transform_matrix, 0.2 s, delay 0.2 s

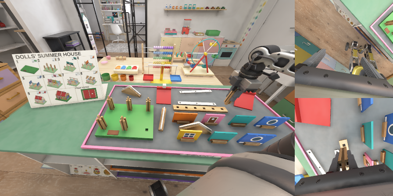R 277 -581 110, 0 0 -100, -88 47 0, 21. L 243 323 318, 0 0 -100, 0 -100 0, 110. Base. Head -25 42. Camera 116 -35 443, 67 -32 -67, -42 -91 0
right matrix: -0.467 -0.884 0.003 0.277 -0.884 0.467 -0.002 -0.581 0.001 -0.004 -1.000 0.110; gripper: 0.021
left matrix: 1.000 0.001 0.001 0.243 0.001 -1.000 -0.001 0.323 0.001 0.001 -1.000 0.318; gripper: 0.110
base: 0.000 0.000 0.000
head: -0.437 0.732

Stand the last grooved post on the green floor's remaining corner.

right matrix: -0.466 -0.885 0.001 0.277 -0.885 0.466 -0.002 -0.581 0.002 -0.002 -1.000 0.121; gripper: 0.000
